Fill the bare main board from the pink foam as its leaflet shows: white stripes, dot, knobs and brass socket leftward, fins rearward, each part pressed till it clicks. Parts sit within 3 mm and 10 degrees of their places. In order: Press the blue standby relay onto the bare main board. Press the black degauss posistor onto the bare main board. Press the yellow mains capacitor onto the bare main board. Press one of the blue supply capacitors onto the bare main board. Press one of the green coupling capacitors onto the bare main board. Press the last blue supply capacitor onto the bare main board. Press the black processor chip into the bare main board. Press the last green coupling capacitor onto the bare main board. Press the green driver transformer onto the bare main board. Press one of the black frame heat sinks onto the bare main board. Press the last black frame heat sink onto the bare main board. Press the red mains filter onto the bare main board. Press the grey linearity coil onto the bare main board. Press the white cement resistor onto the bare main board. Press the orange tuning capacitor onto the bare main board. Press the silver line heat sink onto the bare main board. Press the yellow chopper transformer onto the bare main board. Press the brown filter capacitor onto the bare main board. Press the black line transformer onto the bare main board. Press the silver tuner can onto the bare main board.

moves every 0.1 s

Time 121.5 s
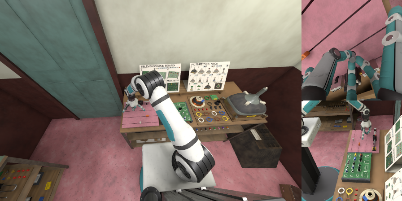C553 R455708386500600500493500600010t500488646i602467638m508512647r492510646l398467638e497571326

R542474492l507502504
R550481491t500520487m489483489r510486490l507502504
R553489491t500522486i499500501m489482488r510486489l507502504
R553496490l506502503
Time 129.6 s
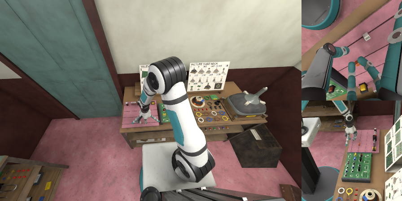C553 R482705354501600500493500600028t500478647i613463629m513518646r487518646l388464630e509551315

R461516496
R474517497
R487512498
R495506499
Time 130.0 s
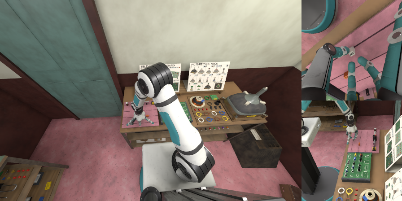C553 R472711353501600500493500600028t500478647i613463629m513518646r487518646l388464630e500557316

R500502500
hold
hold
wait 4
R502499499
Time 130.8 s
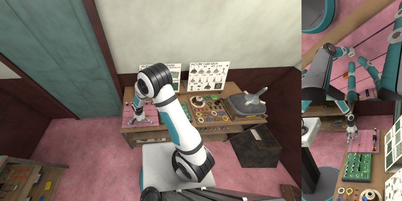C553 R472712353500600500493500600028t500478647i613463629m513518646r487518646l388464630e500558317

hold
hold
hold
R500504499t500503500m498498500r502497500
R500509498t500505500m497497500r503496500
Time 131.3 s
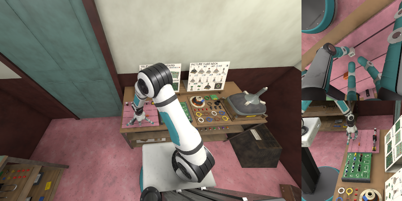C553 R472712353500600500493500600028t500478647i613463629m513518646r487518646l388464630e499558317

R500510498t500505500m497497500
R500508499t500505500m497496500r503496500
R501504499t500505500m497496500r503496500
Rt500505500m497496500r503496500
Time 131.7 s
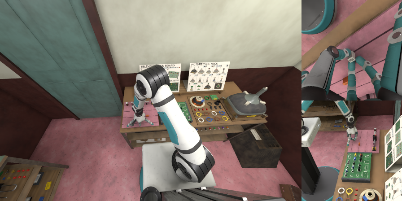C553 R472716353500600500493500600016t500485647i613463629m510514647r491513647l388464630e498561319

Rt500505500m497496500r503496500
Rt500500499m497496500r501499500
Rt500505497i499500501m497496497r503495497
Rt500515491i497501503m493489492r508488492l502500502
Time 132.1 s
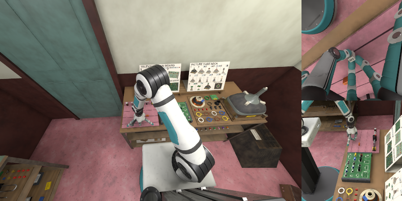C553 R472716353500600500493500600011t500486647i613463629m508511647r492511647l388464630e498561319

Rt500524484i494502505m489484486r512483486l505501504
Rt500525483i493503507m488483486r513482485l508502506
Ri494502505r512481485l506502505
R501496500i494502505l506502505
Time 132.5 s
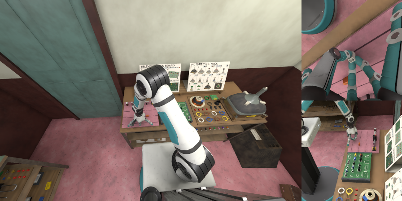C553 R472716353500600500493500600007t500488646i607465635m507510645r494510646l394465635e498561319

R501491500i494502505m489483487l506502504
R504482500i494502504r511481486l506502504
R510473501
R522468504l505502503
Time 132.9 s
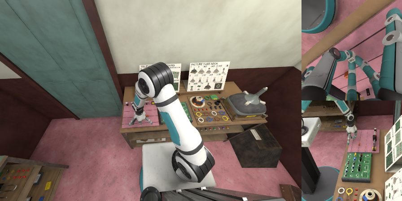C553 R473709353500600500493500600007t500488646i599468640m507510645r494510646l401468640e502556316

R535469506i496501502m490483487l506502503
R546475508i495502503l505502503
R553483509i495502503r510481486l505502502
R555492510i495502502l504502502
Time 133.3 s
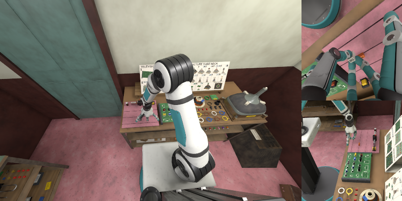C553 R491699357499600500493500600007t500488646i595469643m507510645r494510646l407470643e514547313

R555497510
R556499510i497501501l502501501
R556499510
R556500510
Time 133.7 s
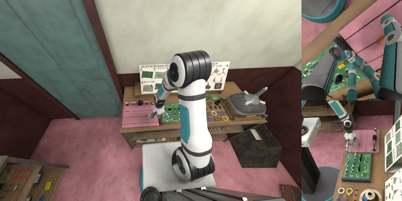C553 R514698361499600499493500600007t500488646i591471644m507510645r494510646l410471645e527545315

R555500510
R555499511
R556499511
R556500511
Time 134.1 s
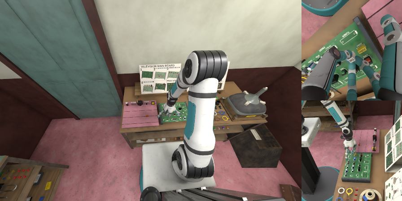C553 R535698365499600500493500600007t500488646i590471644m507510645r494510646l411471645e539546317

R556500510t500524483i499500501m491483488r509480486
R555500510
R555500510
R555500511
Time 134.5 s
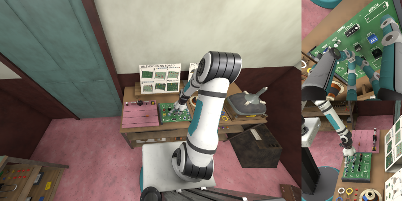C553 R561698370499600500493500600007t500488646i590471645m507510645r493510646l411471645e551548319

R555503510
R550509509
R541515508
R527518505
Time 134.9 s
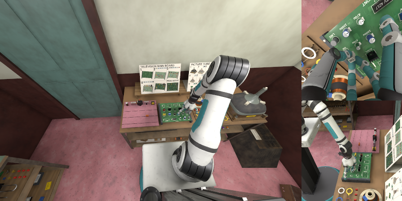C553 R581702374499600500493500600007t500488646i589471645m507510645r493510646l411471645e562554322

R514518502
R505513500
R501507500
hold
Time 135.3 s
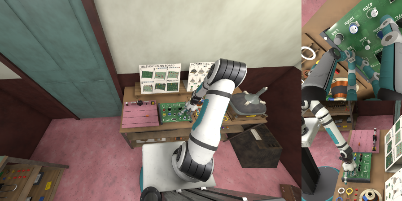C553 R585708375500600500493500600007t500488646i589471645m507510645r493510646l411471645e565559326

R499500500
hold
Rm492482488r508479486
R500499499
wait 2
R499499499
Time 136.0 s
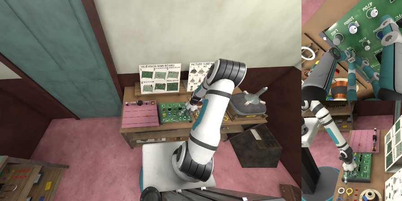C553 R585708375500600500493500600007t500488646i589471645m507510646r493510646l411471645e565559326

hold
hold
hold
R501500499
R501502499501501500500
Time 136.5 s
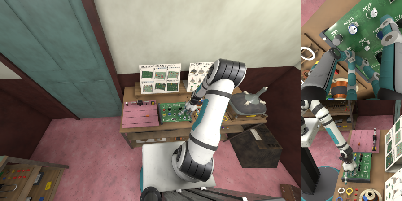C553 R585708375500600500493500600007t500488646i589471645m507510646r493510646l411471645e565559326

R501503499
R500504498
R500505499
R500506499
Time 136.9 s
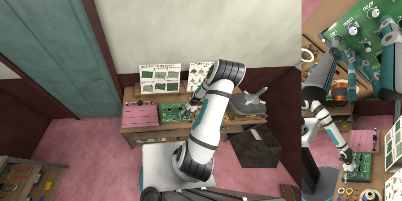C553 R585710375500600501494499600007t500488646i589471645m507510645r493510646l411471645e565560327

R500506499
R500507499
R500507499
R500506499m488483487r513482486
R500502499
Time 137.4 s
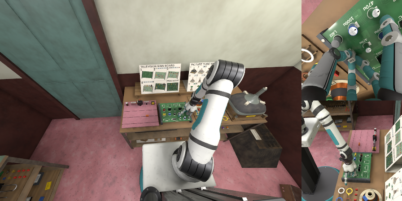C553 R585711375500600501494499600007t500488646i589471645m507510645r494510646l411471645e566560327

R500498499
R500497499
hold
hold
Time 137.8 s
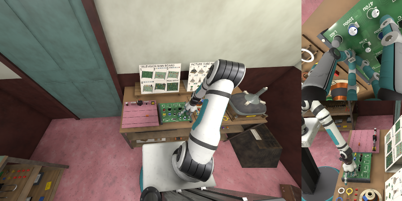C553 R585710375500600500494500600008t500488646i589471645m507510646r494510646l411471645e565560326

Rt500512493m494491494r506490494
R500497499t500499500m500499500r500499500
Rm500501500r500501500
R500496499m500500499r500500499
R500494499t500500499m500500499r500500499
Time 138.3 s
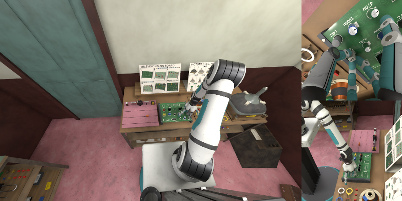C553 R585710375500600501494499600012t500486647i589471645m508512647r493512647l411471645e565559326

R500491499m501500499r500500499
R500487499t500496499i502500499m503504499r497504499l498499499
R498484499t500492500i512496493m506507500r494507500l488496493
R489486499i517494489m505506500r494506500l487495492
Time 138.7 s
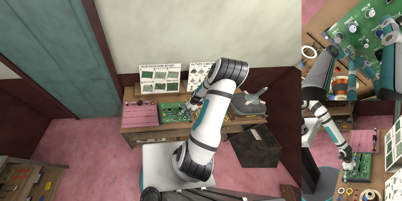C553 R585705375500600501494499600019t500482646i592470644m510515645r491515646l408470644e564556324

R479491499t500496501i518494488m503503501r496503501l487496492
R465496498i512496491l489496492
R454498498i508498494l491497493
R447499498l492497494
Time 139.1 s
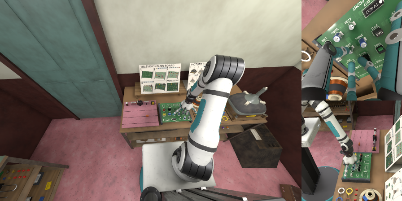C553 R571703374500600501494499600028t500478647i610464632m513518646r487518647l393465634e556553323

R445499497i503499497
R444499497l497499497
R444499497500499501500
R445500497
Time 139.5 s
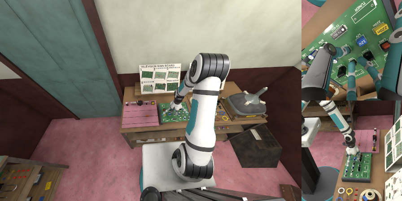C553 R547703373501600500494500600028t500478647i613463629m513518646r487518647l388464630e544551323

R445499498
R445499498
R445499497
R445499497
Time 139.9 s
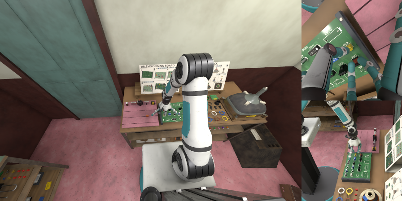C553 R524703373501600500494500600028t500478647i613463629m513518646r487518647l388463629e531551323

R445499498
R446501498
R447504498
R452509498
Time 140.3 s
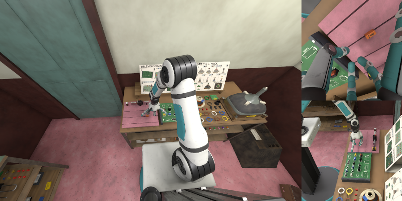C553 R500703372501600500494500600028t500478647i613463629m513518646r487518647l388463629e518553322

R459515498500499501500
R474519498
R487519499
R496513499
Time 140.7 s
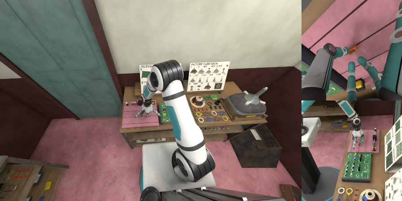C553 R488711372500600500493500600028t500478647i613463629m513518646r487518647l388463629e510560325

R499506499
hold
R501500500
hold
hold
